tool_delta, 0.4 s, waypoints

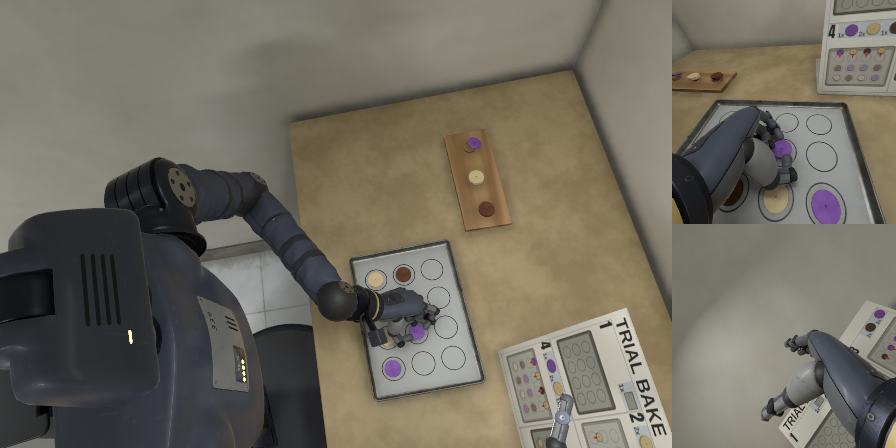R 243 721 6, 62 -17 76, 76 -11 -64, 96, tips 15 -12 123, 21 106 124, 4 106 125, -13 107 122, -28 104 102. L 36 1082 201, 28 87 -41, -83 0 -56, 14, tips 17 -25 107, 17 -65 108, 6 -43 70, -10 -41 62, -22 -40 56. Camera 1091, -11 92 38, 99 12 0

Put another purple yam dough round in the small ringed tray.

R500500500 L499500504500499500498t500499499i500502499m500500500r500500500l500500500
